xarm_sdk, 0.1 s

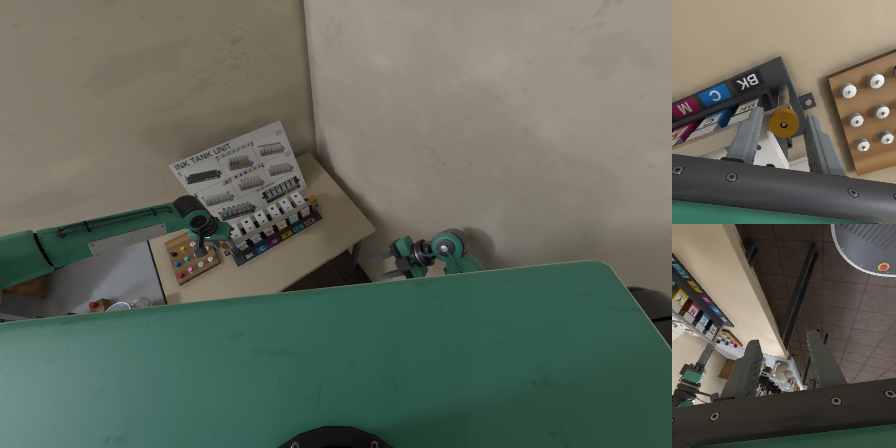R 316 -159 185, 4 67 -74, -82 -40 -41, 44. L 476 344 114, 0 0 -100, 8 100 0, 40. Base. Head -6 61. Camera 119 -6 827, 49 -5 -87, -11 -99 0
right.set_servo_cartesian([315.7, -159.3, 185.0, -151.1, 32.2, -47.6])
right.set_gripper_position(338)
left.set_servo_cartesian([475.7, 344.1, 113.6, 179.9, -0.3, 175.4])
left.set_gripper_position(309)
base.move(0.0, 0.0, 0.0)
head.move(-6.1, 60.6)

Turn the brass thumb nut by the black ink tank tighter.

right.set_servo_cartesian([315.8, -159.2, 185.0, -151.1, 32.2, -47.6])
left.set_servo_cartesian([475.4, 343.9, 113.6, 180.0, 0.1, 204.4])
head.move(-6.0, 60.6)
